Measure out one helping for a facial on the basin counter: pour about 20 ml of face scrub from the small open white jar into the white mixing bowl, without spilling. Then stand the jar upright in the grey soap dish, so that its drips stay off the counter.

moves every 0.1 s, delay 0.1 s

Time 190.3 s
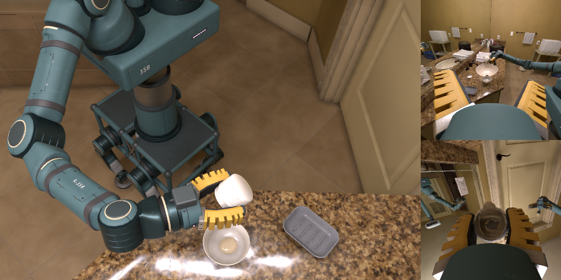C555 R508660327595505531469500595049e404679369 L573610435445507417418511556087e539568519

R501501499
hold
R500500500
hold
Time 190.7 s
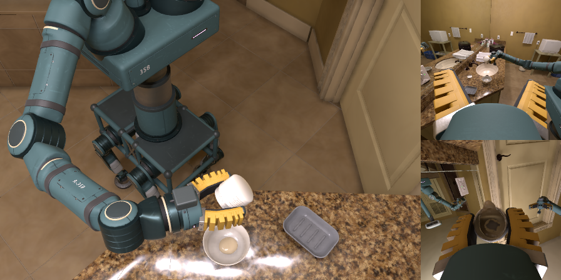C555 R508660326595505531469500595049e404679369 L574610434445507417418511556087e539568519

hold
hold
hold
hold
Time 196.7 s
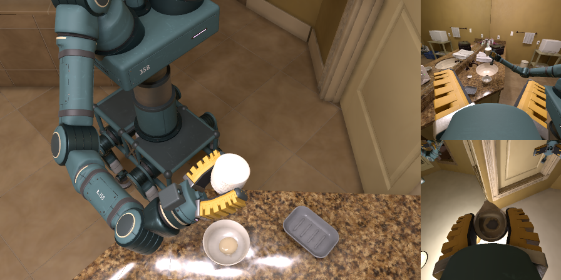C555 R507649325579445526469500595049e420698379 L573610434445507417418511556087e539568519

R499460500e482478484
R500371500e480451466
R500345502e491438462
R501358502e513446469
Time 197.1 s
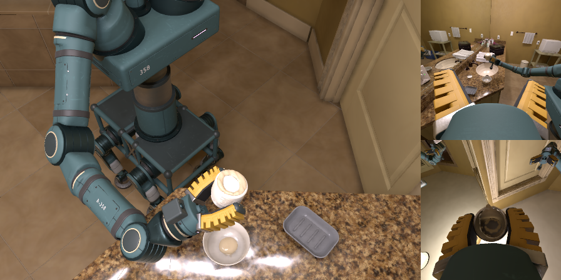C555 R507646325579445527468500595049e415692375 L574610434445507417418511556087e539568519

R500462501e519500498
R499580499e513553529
R498650496e509574545
R501654498e504548535
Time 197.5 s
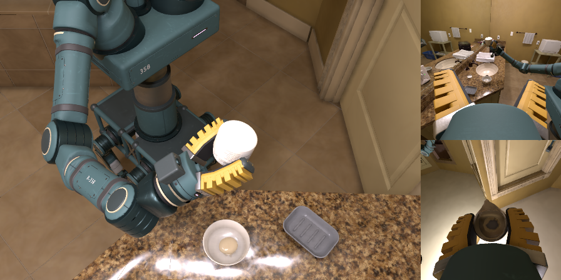C555 R507636326580445526469500595049e420696378 L574610435445507417418511556087e539569519

R502611502e496520516
R500496501
R500401500
R499406502
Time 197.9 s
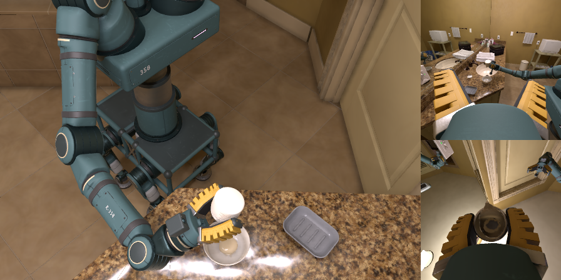C555 R507666325579444526469499595049e418700380 L574610434445507417417511556087e539569519

R500459502
R500494499
hold
hold
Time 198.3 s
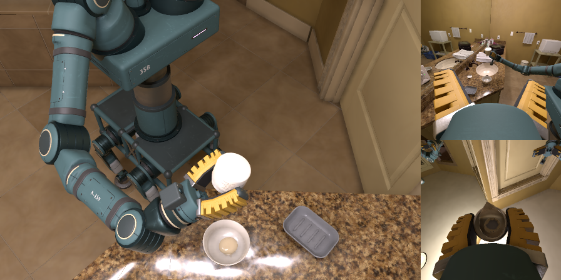C555 R507642326580446526469500595049e415691374 L574610434445507417417511556087e539569519

R500559500
R501619499
R501580499
R501462500
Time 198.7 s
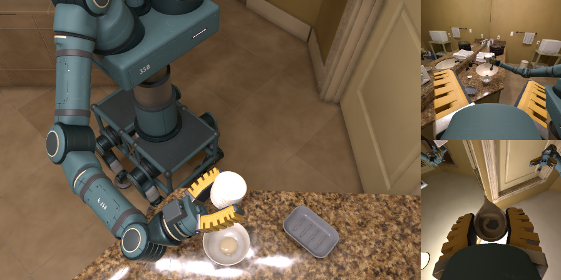C555 R507665325580445526469500595049e417699380 L574610435445507417417511555087e539569519

R500370501
R499341503e489435461
R500357501e512445469
R501466500e516499498
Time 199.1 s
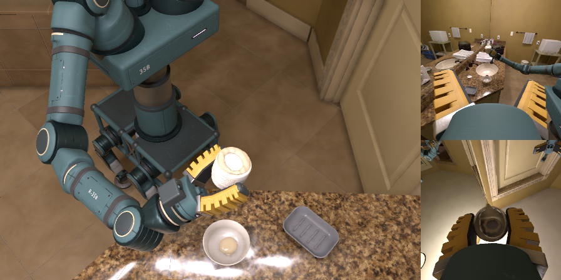C555 R507629326580446527468500595049e415685371 L573610435445507417418511555087e539568519

R500583499e509552528
R498649497e508573544
R500653498e506550536
R502607502e499520517
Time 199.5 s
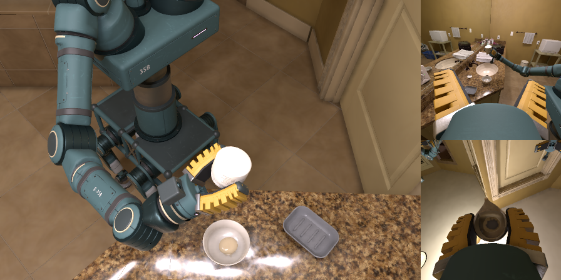C555 R506645325579445526469500595049e419696377 L573610434445507417418511556087e539569519

R500498501
R500394500
R499342501
R501342502e504435463
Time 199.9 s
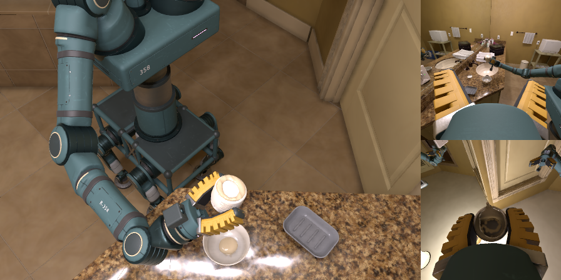C555 R507651325579445526468500595049e416695377 L574610434445507417418511556087e539568519

R501431502e517483489
R500559500e514545524
R498641496e510575544
R500655498e505555538
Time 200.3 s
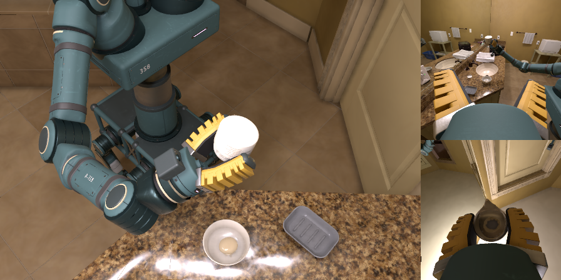C555 R507626326580446526469500595049e419687372 L574610435445507417417511555087e540568519

R502627502e498525520
R500520502e486492496
R499411499e480464475
R499349500e484442462
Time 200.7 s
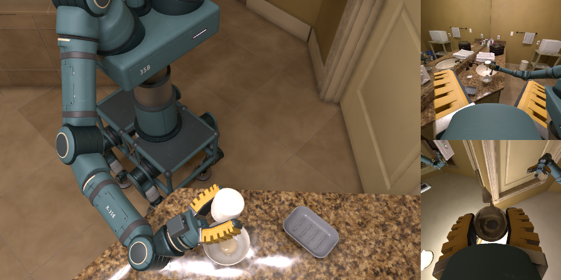C555 R507669325579444525469499595049e418701381 L574610434445507417417511555087e539568519

R501340502e504436462
R501403502e517470482
R500526500e516530515
R498625496e511570540
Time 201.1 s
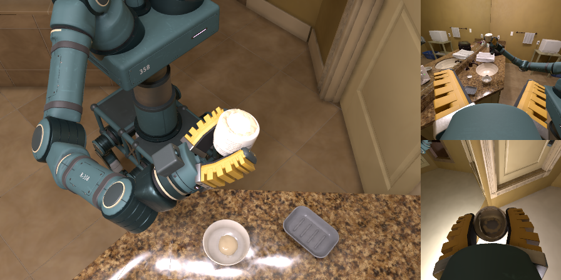C555 R507613326580447528468501595049e418679368 L574610435445507417418511556087e539568519

R500658497e506564543
R502646501e501534526
R501555502e491504504
R499440500
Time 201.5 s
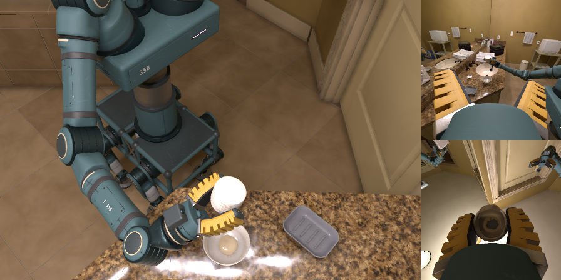C555 R507667325579445526469500595049e420702382 L574610434445507417418511556087e539569519

R500360500
R500339502e494433460
R500376502e513454474
R500496501e516515507
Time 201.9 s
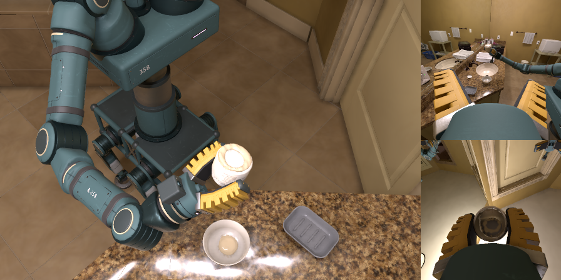C555 R507618326580446527468501595049e417679368 L573610434445507417418511556087e539568519

R499608497e511564535
R499657496e508570545
R501656499e503542531
R501580502e492510509
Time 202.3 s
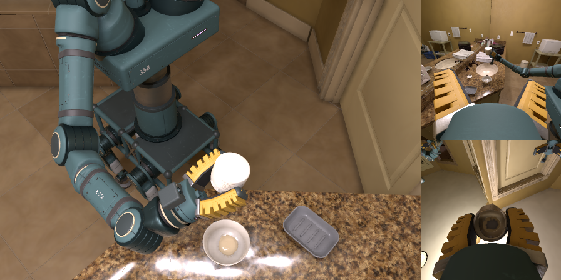C555 R507649325579445526469500595049e420698379 L573610434445507417418511556087e539569519

R499458501e482478484
R500372500e480451467
R500341501e491437461
R501357502e513446469
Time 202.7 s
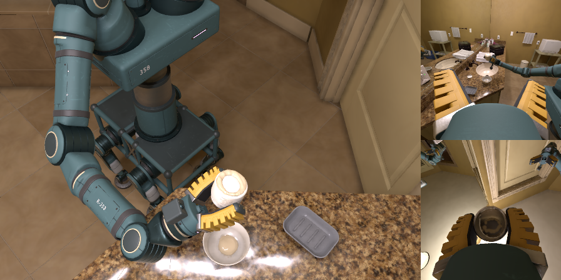C555 R507647325579445527468500595049e415692375 L574610434445507417418511556087e539568519

R501464501e518501499
R499582499e513554530
R498649495
R501654498e503548535
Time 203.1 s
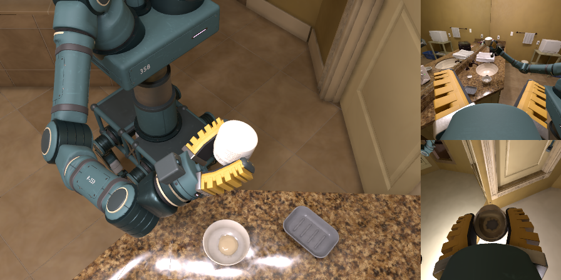C555 R507629326580446526469500595049e419690373 L574610435445507417417511555087e539569519

R502612502e495520516
R499497501
R499393500
R499343501
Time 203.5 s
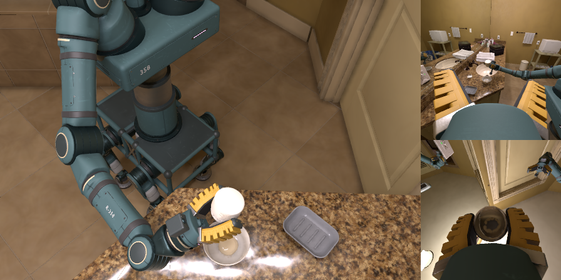C555 R507666325579444526469499595049e418700380 L574610434445507417417511556087e539569519

R501340502e506435463
R501434502e518485490
R500559500e514545524
R498640496e510573543
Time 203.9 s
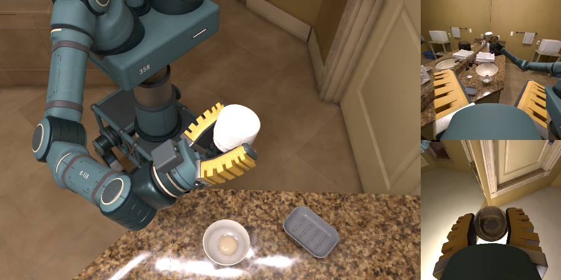C555 R507614327580447528468501595049e418680368 L574610435445507417418511556087e539568519

R500655498e506555538
R501624502e498524519
R500521502e486493496
R500410499
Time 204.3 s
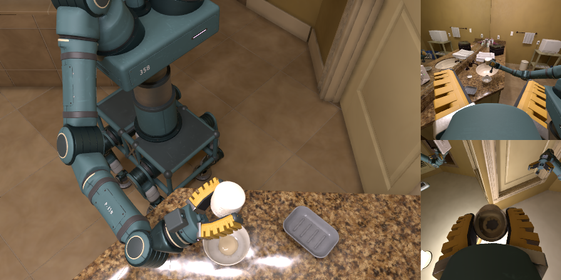C555 R507670326579444526469499595049e420702382 L574610434445507417418511556087e539569519

R500398501
R500448503
hold
R500501498
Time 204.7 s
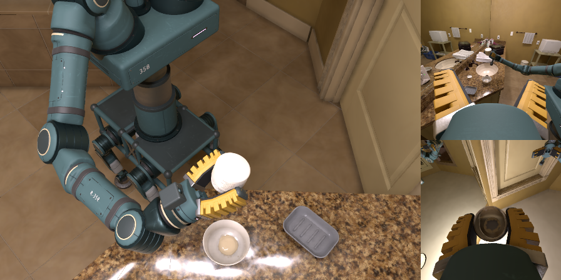C555 R507642326580446527469500595049e414691374 L573610435445507417418511556087e540568519

hold
hold
hold
R502500500
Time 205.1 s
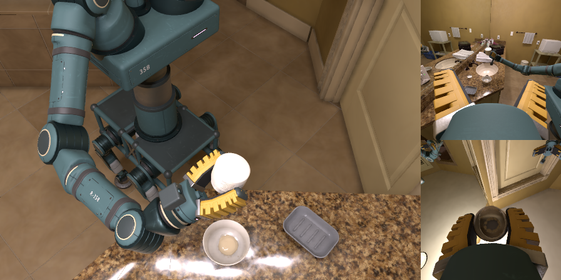C555 R507642326579445526469500595049e414691374 L574610435445507417418511556087e540568519

hold
hold
hold
hold
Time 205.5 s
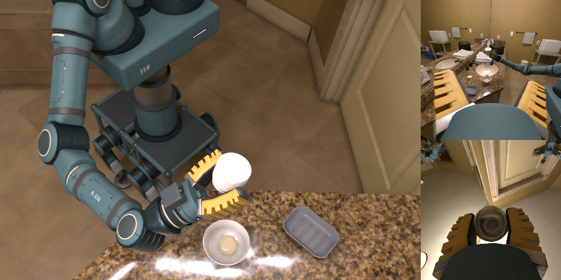C555 R507642326580445526469500595049e414691374 L574610434445507417418511556087e539568519

hold
R500560499
R500619499
R500577500
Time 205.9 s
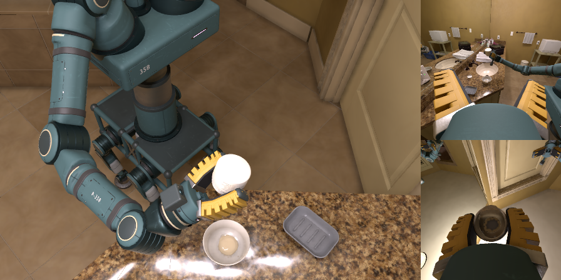C555 R507649326580446526469500595049e415693376 L574610435445507417418511556087e540568519

R501458500
R500370501
R499340503e491437461
R500356502e514447469
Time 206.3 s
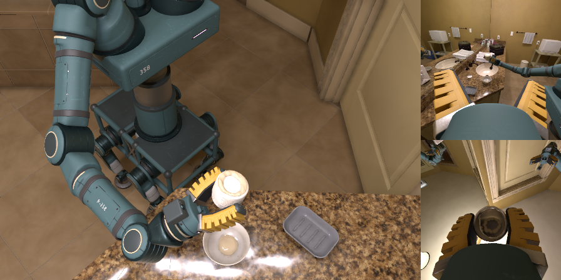C555 R507647325579445527468500595049e415692375 L574610434445507417418511556087e539568519

R501464500e517499498
R500579499501501499500
R498648496
R500656498e506551536
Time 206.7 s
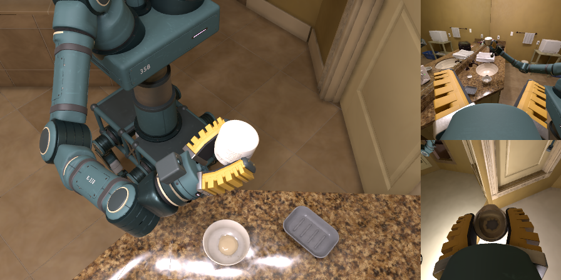C555 R507628326580446526469500595049e418689372 L574610435445507417418511556087e540568519

R502606502e500521516
R500496502
R500394500
R499343500
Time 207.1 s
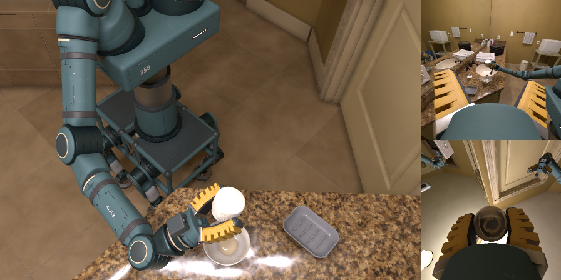C555 R507666325579444525469500595049e418700381 L574610434445507417417511556087e539569519

R500339502e506433461
R500434502e516485491
R500560500e514545524
R499640496e510573543
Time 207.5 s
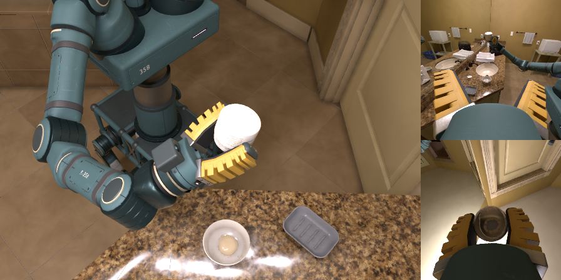C555 R507613327580447527468501595049e418680368 L574610435445507417418511556087e539568519

R501657498e505556539
R501626502e498525520
R500518502e486492495
R499410499
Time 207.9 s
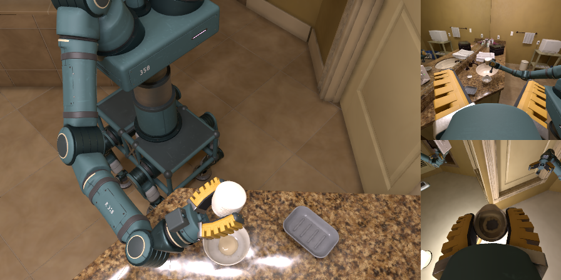C555 R507670326579444525469500595049e420702382 L574610434445507417418511556087e539569519

R500352500e484442462
R500337502e504435462
R501406502e518471483
R500526501e516530515
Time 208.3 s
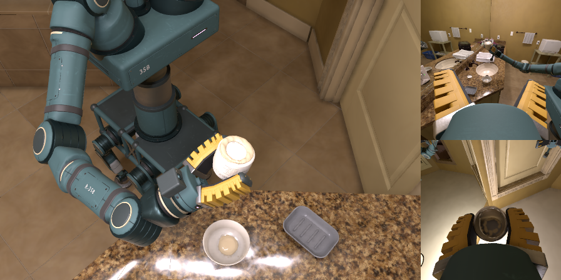C555 R507622325580446527468501595049e416682369 L573610435445507417418511556087e539568519

R499625496e510570540
R499658497e506564543
R501648501e501535527
R501553502e491503503
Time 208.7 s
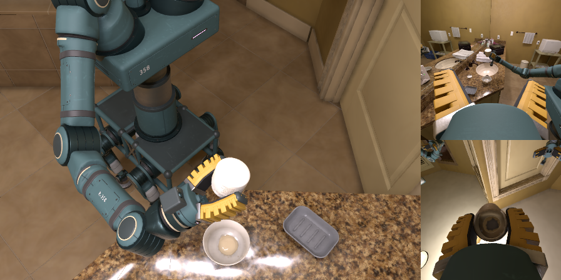C555 R507653325579445525469500595049e420699380 L573610434445507417418511556087e539569519

R500440500
R500359500
R500339502e494433460
R500378502e513454474
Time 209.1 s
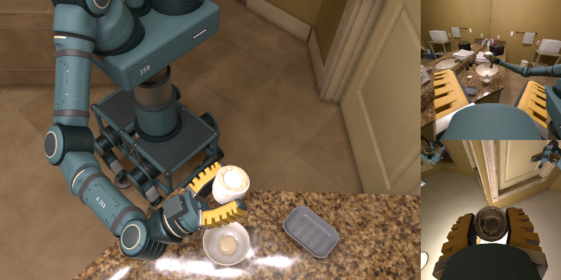C555 R507635325580446527469501595049e415684370 L573610434445507417418511556087e539568519

R500495501e516514507
R499608497e511564536
R499655496e509570544
R501654500e503542531
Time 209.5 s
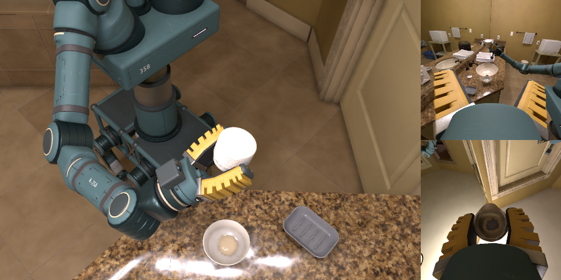C555 R507633326580446526469500595049e419691374 L574610435445507417417511555087e540568519

R501579503e491510508
R499459501
R500372500
R500343501e492436461
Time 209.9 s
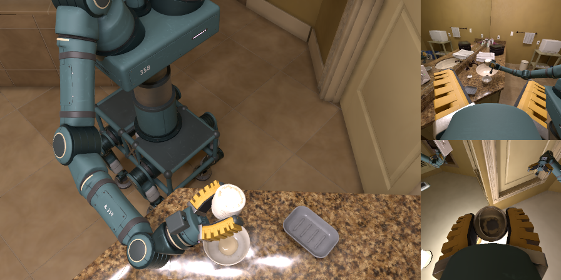C555 R507662325579445526469500595049e417699379 L574610434445507417417511556087e539569519

R501359502e514446469
R500459501e519499498
R499581499e513554529
R498651495
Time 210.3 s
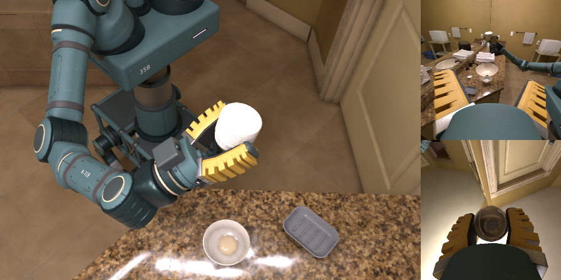C555 R508614327580447527468501595049e419680368 L574610435445507417418511556087e539568519

R501653498e504548535
R502610502e496520516
R500496502
R499395500
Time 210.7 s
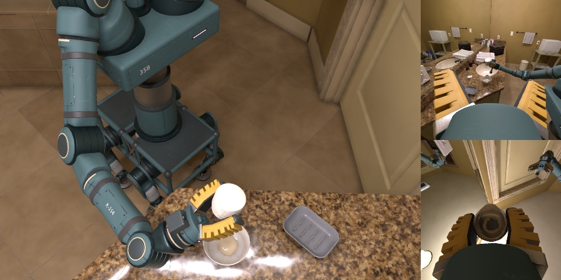C555 R507670326579444525469500595049e420702382 L574610434445507417417511556087e539569519

R499343500
R501342502e506434463
R501433502e517484490
R500557500e515545524
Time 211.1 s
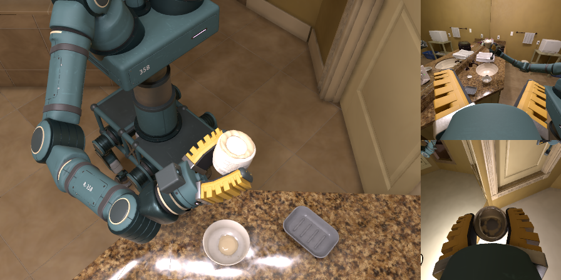C555 R507618326580446527468501595049e416680368 L573610435445507417418511556087e539568519

R498641495e510574544
R500654498e505554538
R501626502e497525520
R500518502e486493495
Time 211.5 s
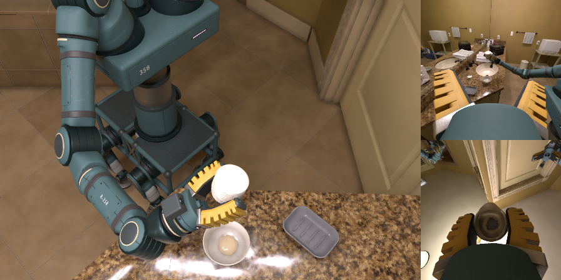C555 R507658325579445526469500595049e420700380 L573610434445507417418511556087e539568519

R500411500e481465475
R500398502
R500449503
R500491499
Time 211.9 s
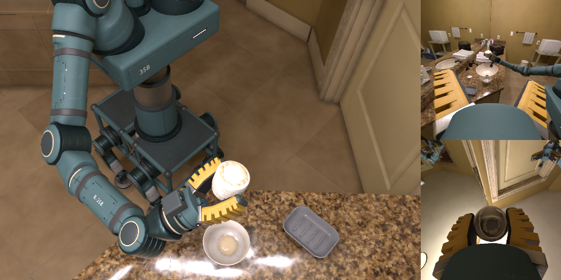C555 R507644326580446527468501595049e415691375 L573610435445507417418511556087e539568519

hold
hold
hold
hold
